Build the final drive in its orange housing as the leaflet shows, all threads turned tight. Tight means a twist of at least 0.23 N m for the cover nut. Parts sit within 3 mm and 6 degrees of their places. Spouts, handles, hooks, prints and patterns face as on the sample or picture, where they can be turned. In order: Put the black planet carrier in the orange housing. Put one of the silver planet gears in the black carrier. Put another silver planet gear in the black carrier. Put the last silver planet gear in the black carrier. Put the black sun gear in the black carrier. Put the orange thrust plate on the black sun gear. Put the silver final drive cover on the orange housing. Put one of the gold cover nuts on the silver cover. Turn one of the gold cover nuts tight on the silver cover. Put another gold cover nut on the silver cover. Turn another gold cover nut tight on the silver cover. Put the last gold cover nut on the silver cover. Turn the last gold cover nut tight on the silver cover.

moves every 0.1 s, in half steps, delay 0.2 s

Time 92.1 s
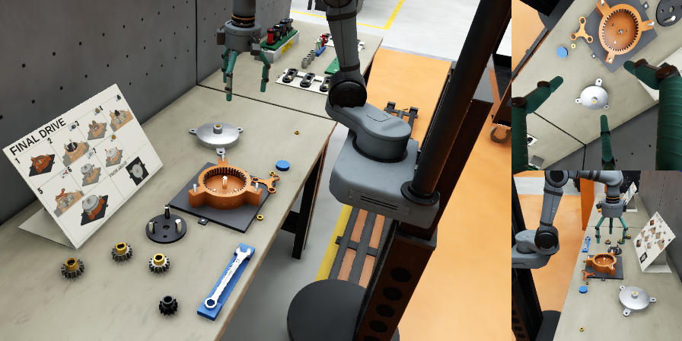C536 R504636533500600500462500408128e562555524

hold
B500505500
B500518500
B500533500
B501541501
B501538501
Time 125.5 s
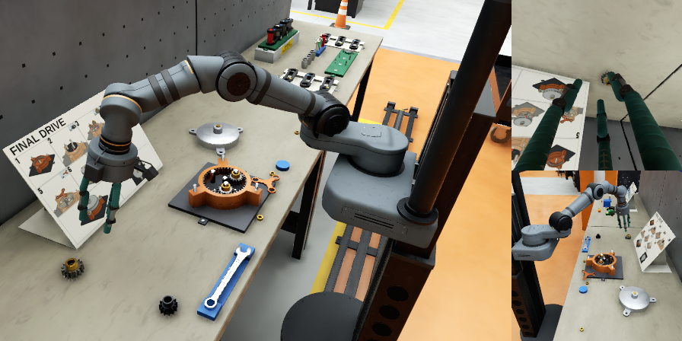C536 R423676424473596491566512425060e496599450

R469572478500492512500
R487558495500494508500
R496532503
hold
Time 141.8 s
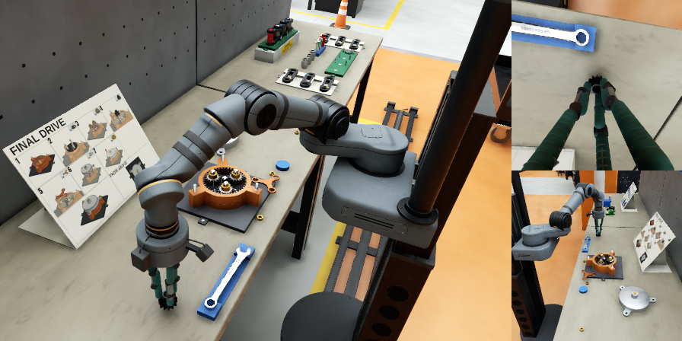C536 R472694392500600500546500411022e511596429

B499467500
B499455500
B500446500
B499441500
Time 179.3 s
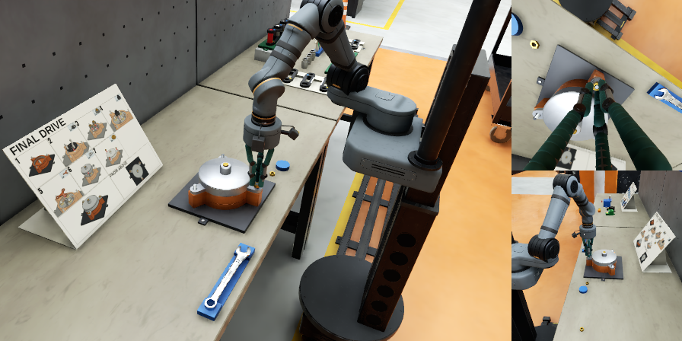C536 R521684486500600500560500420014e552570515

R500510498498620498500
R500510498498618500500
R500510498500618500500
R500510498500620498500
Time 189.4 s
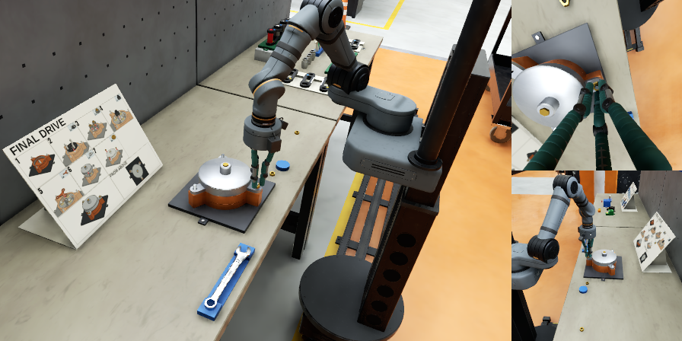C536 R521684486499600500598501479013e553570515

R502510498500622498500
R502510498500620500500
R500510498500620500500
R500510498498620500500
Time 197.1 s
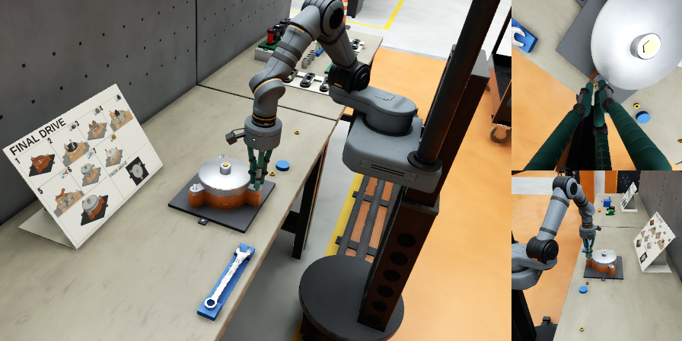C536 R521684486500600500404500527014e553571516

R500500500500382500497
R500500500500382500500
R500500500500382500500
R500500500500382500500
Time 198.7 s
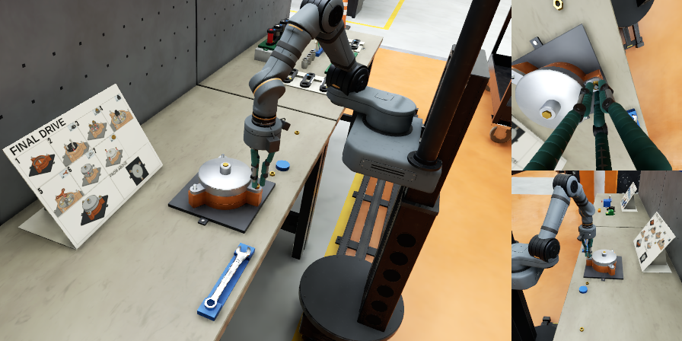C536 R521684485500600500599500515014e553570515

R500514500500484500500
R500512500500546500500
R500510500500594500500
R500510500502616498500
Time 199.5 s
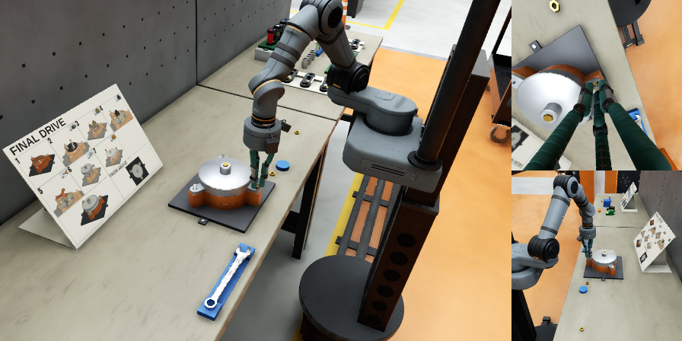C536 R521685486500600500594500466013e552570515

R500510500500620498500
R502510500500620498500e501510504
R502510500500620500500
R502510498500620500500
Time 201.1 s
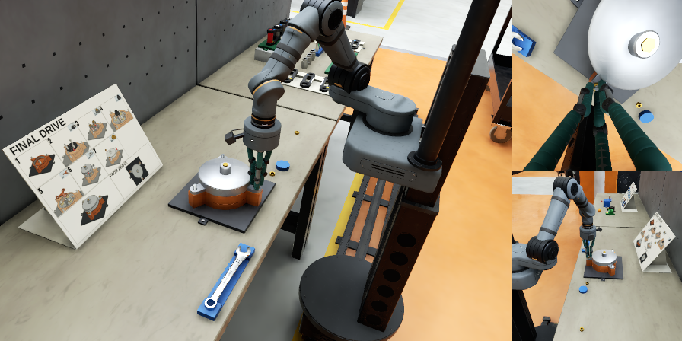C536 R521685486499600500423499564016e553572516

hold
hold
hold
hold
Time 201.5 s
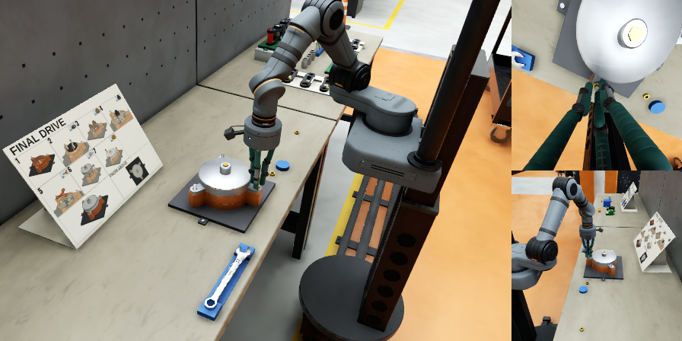C536 R521684486499600500427500568016e554572516

hold
R500500500500458500497
R500500500500414500500
R500500498500398500500
R500500498500396500500
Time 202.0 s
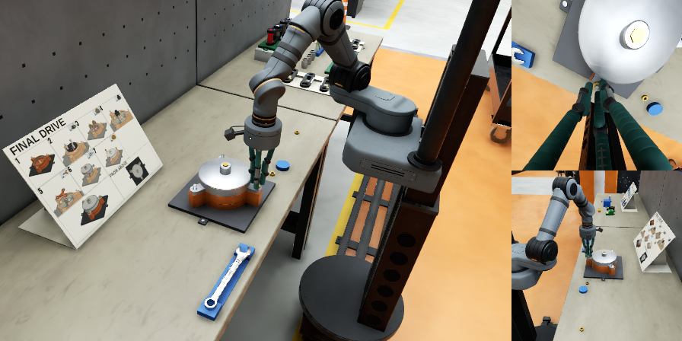C536 R521684486500600500414500551014e554572516

R500500500500396500500
R500502502500404500510
R500504500500442500500
R500504500500480500500
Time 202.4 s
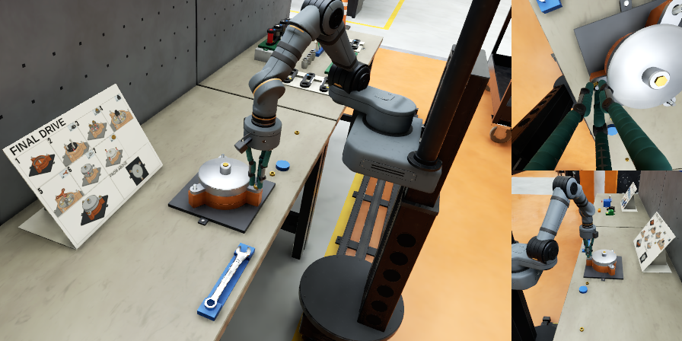C536 R521684485500600500403500476013e553571516

R500506500
R500510500500500500485
R500508500
R498504500500502500500
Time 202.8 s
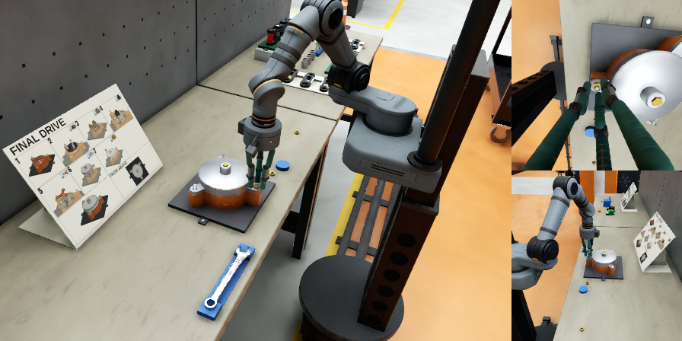C536 R521685486500600500409500459023e553572515

R500502500500514500500
R500500498500528500500
R500500498500534500500
R500500498500536500500
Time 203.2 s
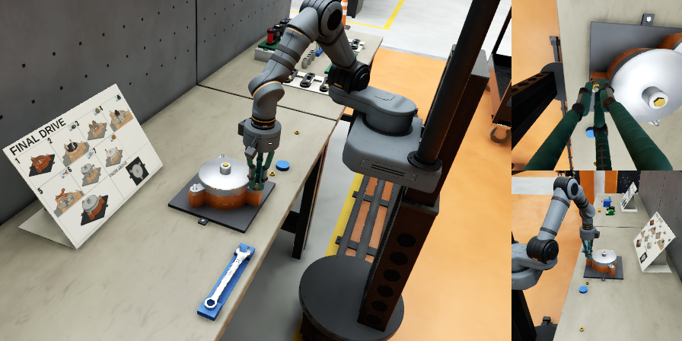C536 R521686486500600500406500466016e552572515

R500500498500536500500
R500500498500536500500
R500500498500536500500
R500500498500534500500
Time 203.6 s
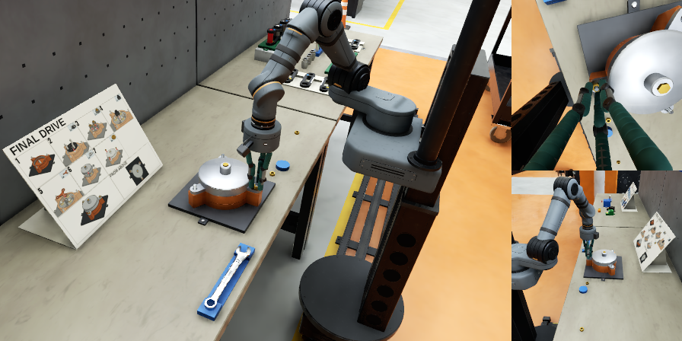C536 R521686486500600500400500491016e552572515

R500500498500522500500
hold
hold
R500500498498504500510
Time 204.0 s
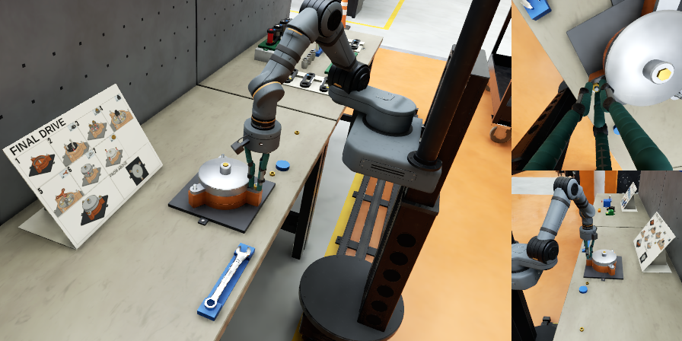C536 R521686486500600501400500508016e552572515

R500500498498504500504
hold
hold
hold
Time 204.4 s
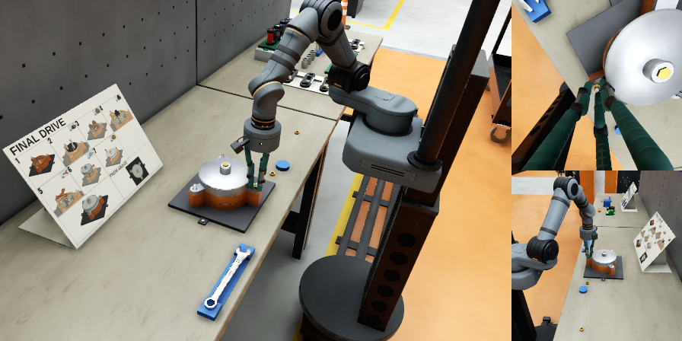C536 R521686485500600500400500509020e552572515

hold
hold
R500472500
R502444508500498500510
R514444540500488500500
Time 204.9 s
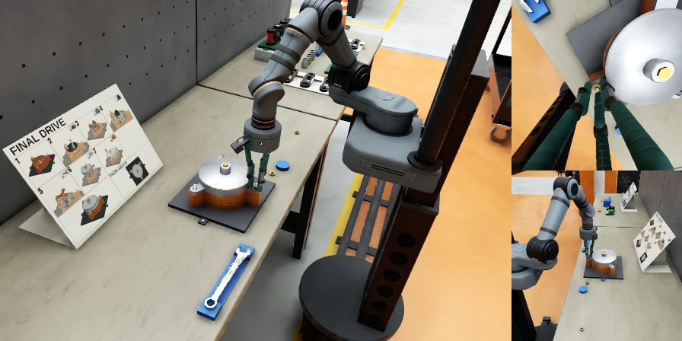C536 R521684485500600500400500510020e553571516

R528462576500478500500
R536480597500466500500
R537496603502458500500
R537506603502456498500
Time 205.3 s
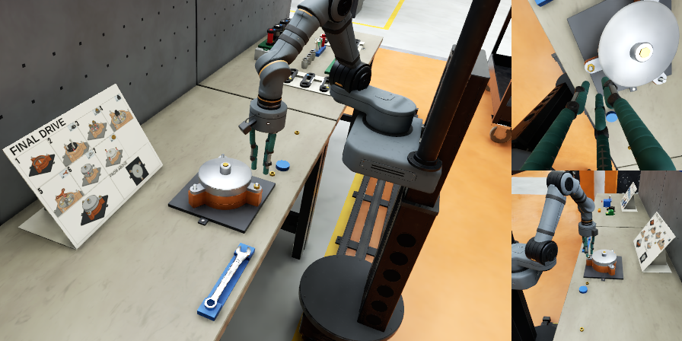C536 R526675499499600499400499494030e562563528

R537510603502456498500
R537512605502454500500
R539512604502454500500
R539514602502454500500
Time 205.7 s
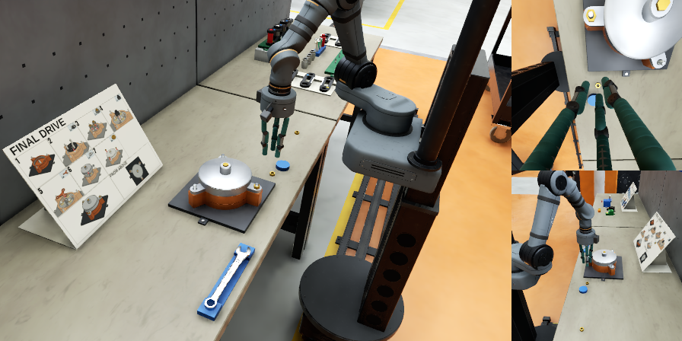C536 R534677522499600500408499461030e570560542

R537516603502456500500
R535518603502456498500
R535520603500454500500
R537522601500454500500e530512555
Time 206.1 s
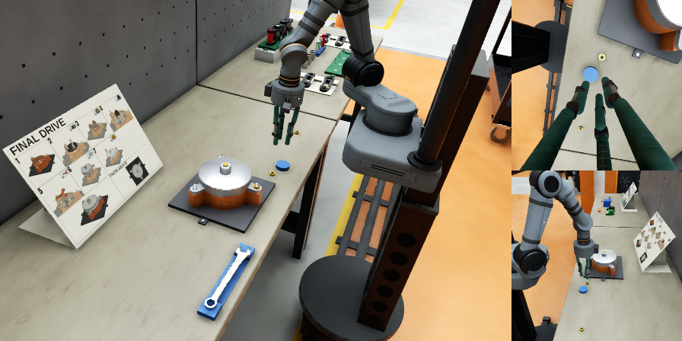C536 R542680545500600500427500432030e576558554

R537522601502454500500
R539524602502454500500
R535526601502454500500
R534528599502454500500
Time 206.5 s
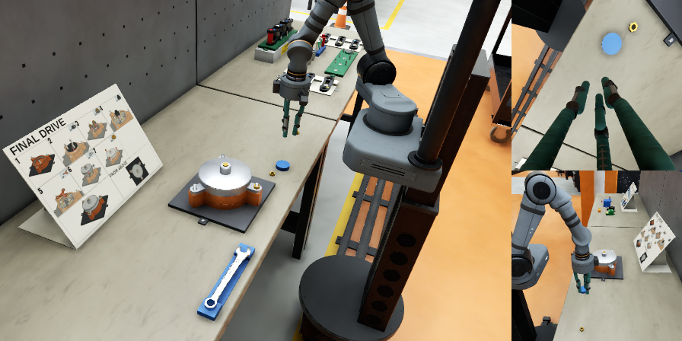C536 R551685567500600499454499411030e581561566

R537530601502454502500
R535536601502454502500
R531540594502456500500
R524542569502464500500
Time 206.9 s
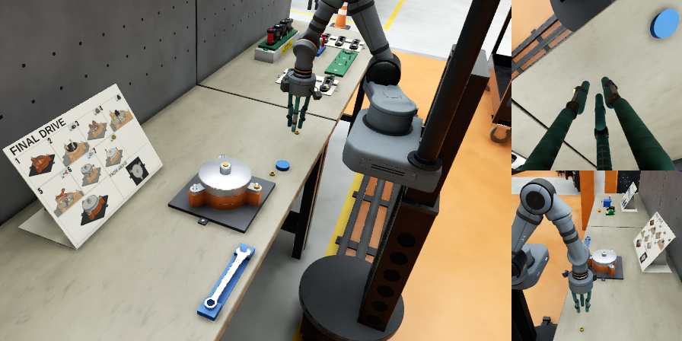C536 R559692589500600499487499401030e583565580

R515536544502474500500
R506520521504486499500
R499506506
hold
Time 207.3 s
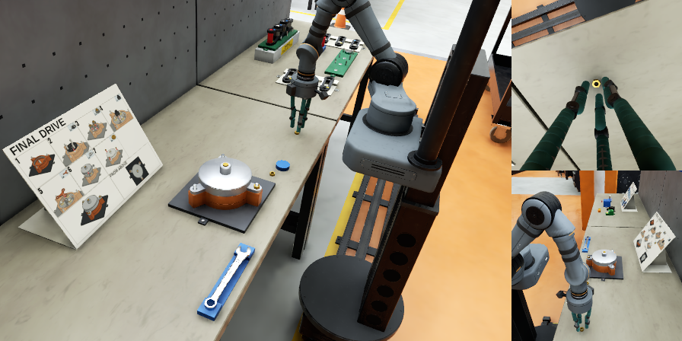C536 R563699600500600499507499400030e582571589

hold
hold
R500504498500506500500
R499510496500512500500
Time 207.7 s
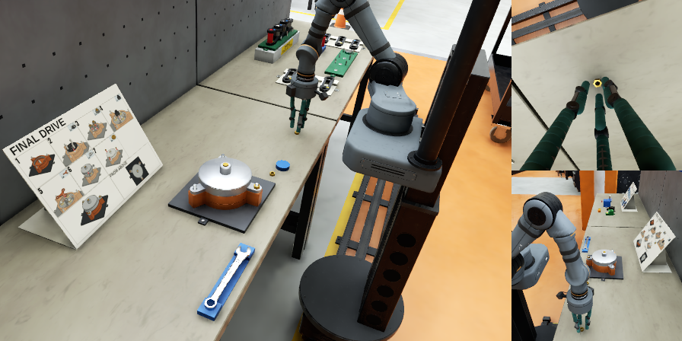C536 R563700600500600500507500400030e581571589

R501512496500514502500
R502510498500512502500
R502510500
R500512500
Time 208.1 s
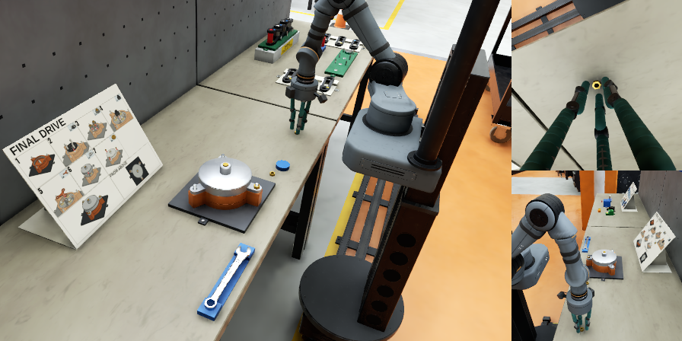C536 R563702599500600500498500400030e580572589

R498512500
R498510500500500500482
R500506500
R500504500
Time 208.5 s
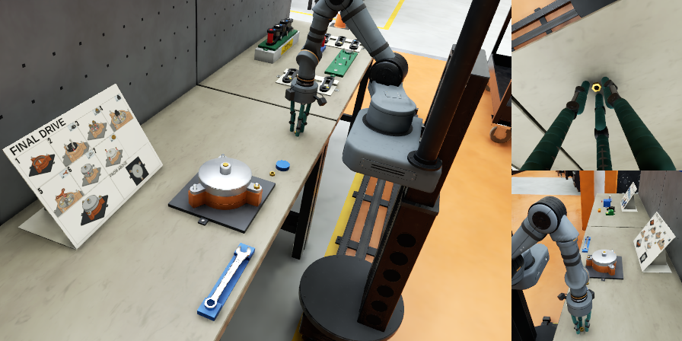C536 R563704599500600500498500400030e578574590

hold
hold
R500500500
hold
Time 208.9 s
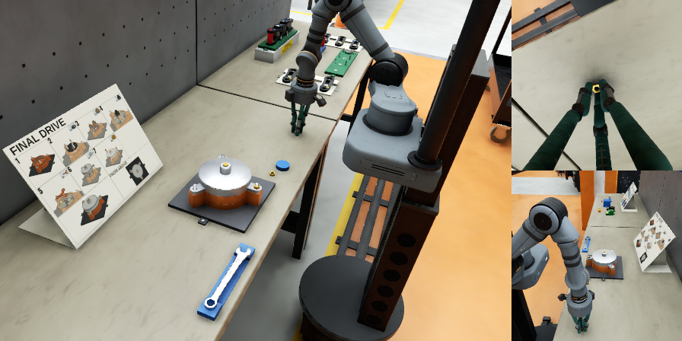C536 R563705599500600500498500400016e578574590

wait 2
R495476495
R487454486500498500500
R470448463500486500500
R449450441500474498500
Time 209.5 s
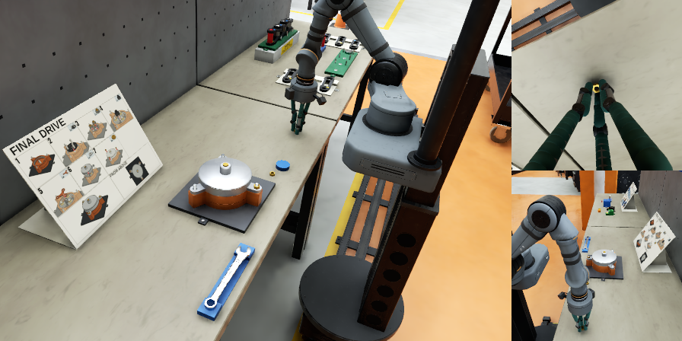C536 R561700598499600500498500400016e580571587

R439458429500460498500
R434466428500450500500
R434470428498448500500e478492453
R436472425498448500500e479496455
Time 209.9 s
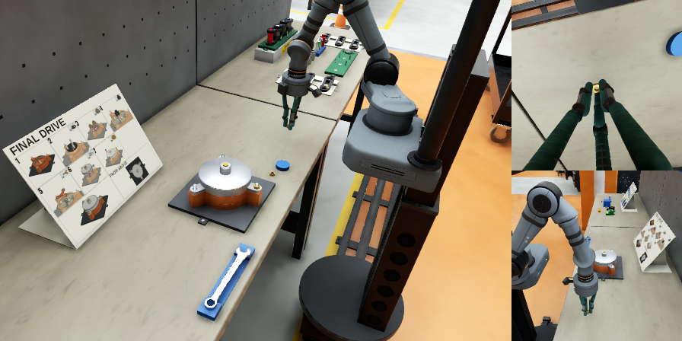C536 R549690584500600501526501404016e577565575

R436474425498446500500e475500458
R434476426500448500500
R434480426500448500500
R434482426498448500500
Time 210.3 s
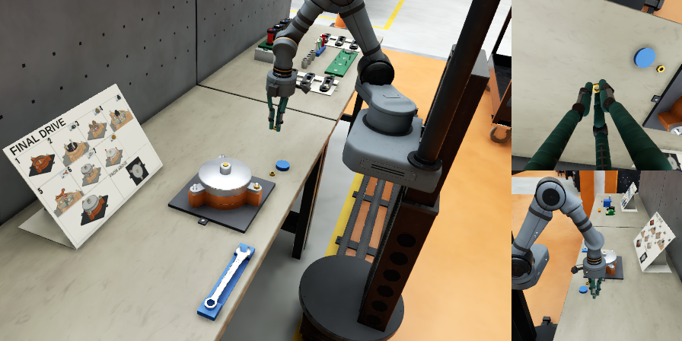C536 R535684567500600500562500422016e571564565

R434482426498448500500
R434482426500448500500
R434486424500448502500
R432488424498448502500
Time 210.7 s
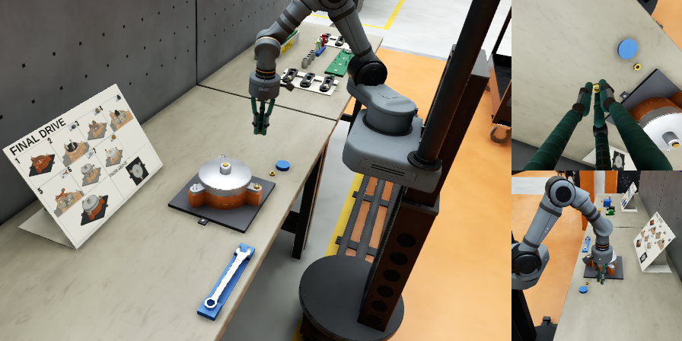C536 R520680551501600500588499452016e562566556

R434490426498448500500
R434492426500446500500
R432500424500446502500
R434506426500450502500
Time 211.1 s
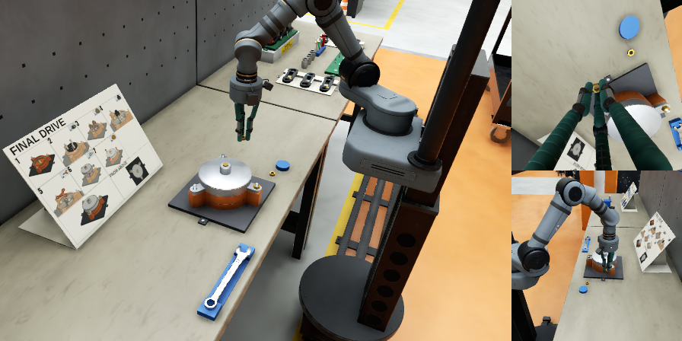C536 R505678534501600500600499491016e551569546

R450516445498460502500
R469522466498470502500
R487516484498484502500
hold
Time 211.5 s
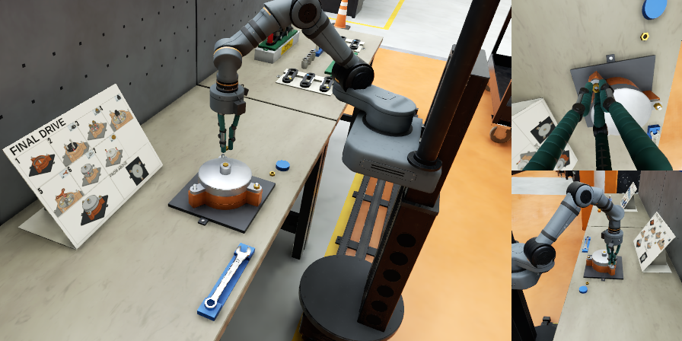C536 R494681522501600500597499522016e541576537

hold
hold
hold
hold
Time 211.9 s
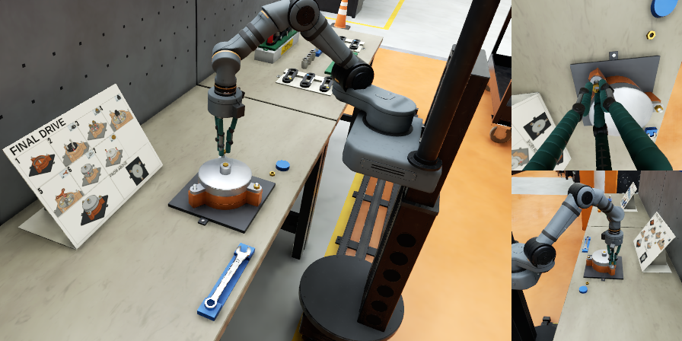C536 R494681521500600500597500524016e541576537

R500500502
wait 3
R500502500
R500506502
R500508502
R500510500
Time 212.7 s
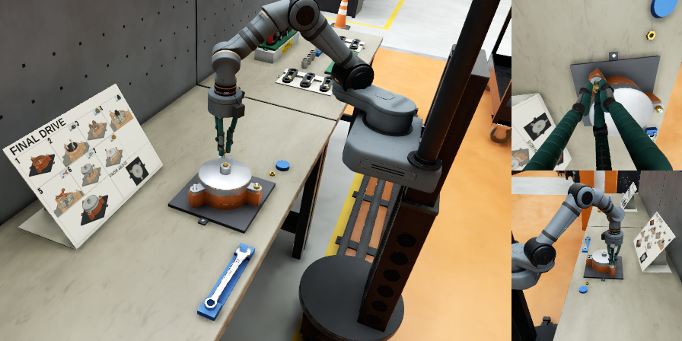C536 R494682522500600500597500524016e541576537

R500510500
R500512500
R500512500
R500508500
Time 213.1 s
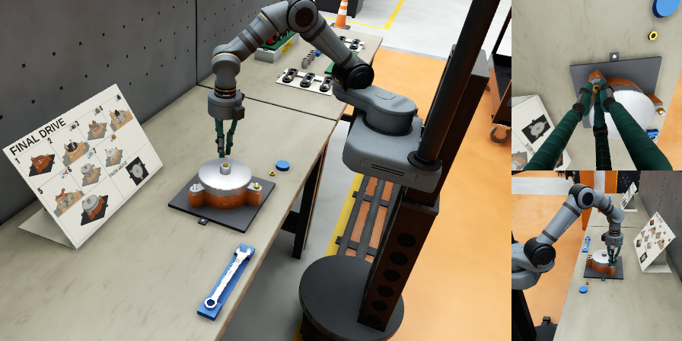C536 R494684522500600500597500524016e540577537

hold
hold
R500502500500542500500
R500502500500586500500
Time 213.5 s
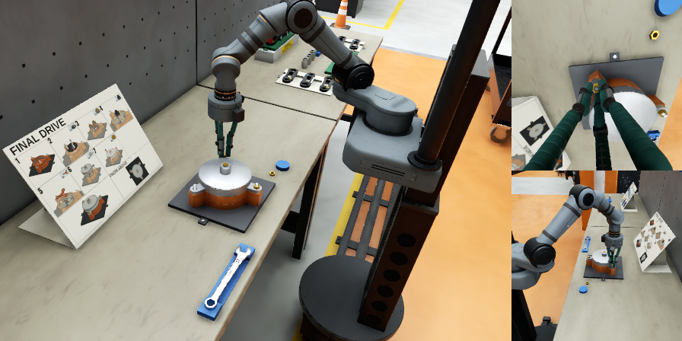C536 R494685522500600500597500524016e540578536

R500502502500602500500
R500502502500604500500e503506504
R500502502500602498500
R500502502500596498510
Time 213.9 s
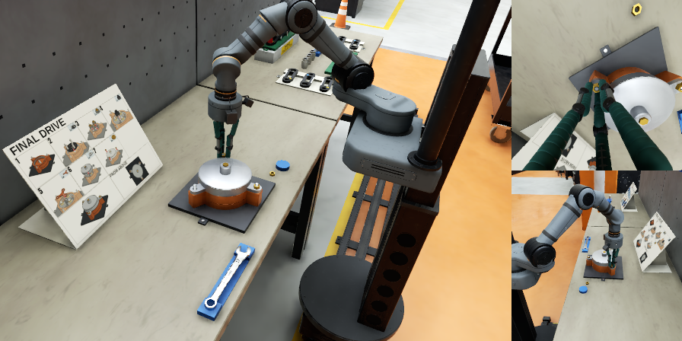C536 R494685522500600500593500464016e540578537

R500502500500560500504
hold
R500498500500502500500
hold
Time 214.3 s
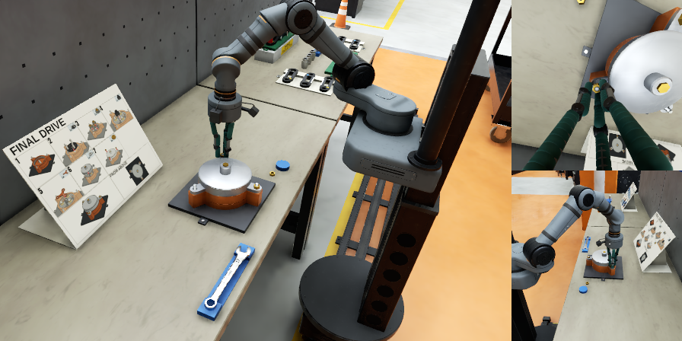C536 R494686522500600500560500420020e540578537

R500490500
R500482498500492500500
R502486500500458500500
R500496500500420500494
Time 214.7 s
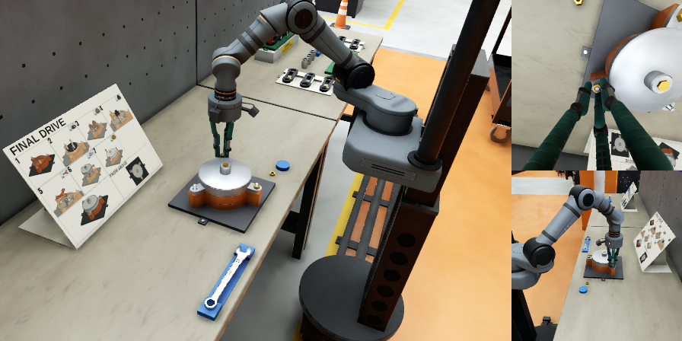C536 R494684522500600500561500421020e541577537

R500500500500402500500
R500500500500400500500
R500500500500400500500
R500500500500400500500
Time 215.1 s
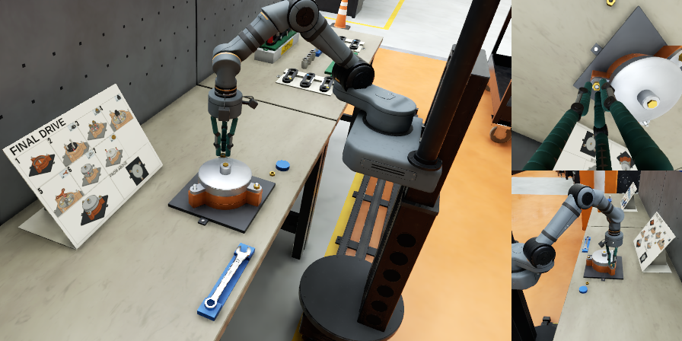C536 R494683522500600500595500468014e541576537

R500500500500398500500
R500500500500398502500
R500500500500400502500
R500500500500400500500
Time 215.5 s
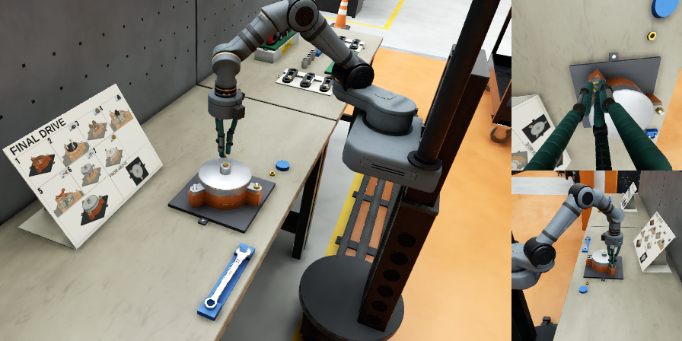C536 R494683522500600500590500543014e541576537

R500500500500400500500
R500502500500406500500
R500508500500442500500e500508502
R500516500500480500500e496514501
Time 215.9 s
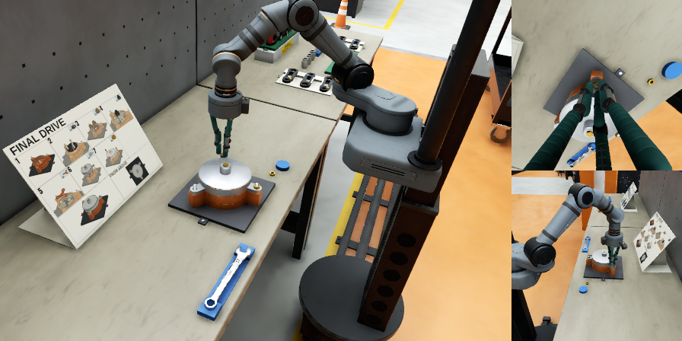C536 R494683522500600500537500593014e540576537

R500514500
hold
hold
R500514500502550500500
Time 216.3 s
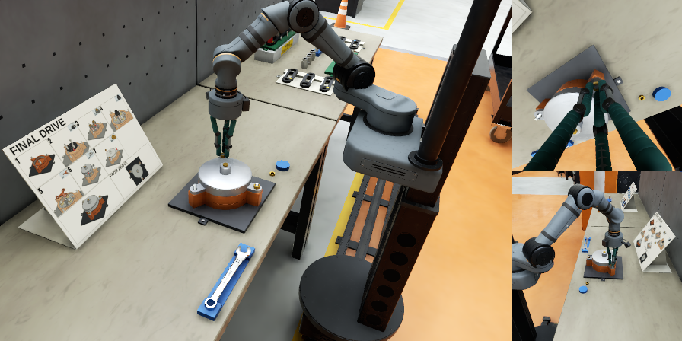C536 R494684522500600499520501598014e541577537

R500514500502598498500
R500514500500616498500
R500514500500620498500
R500514502500620498500
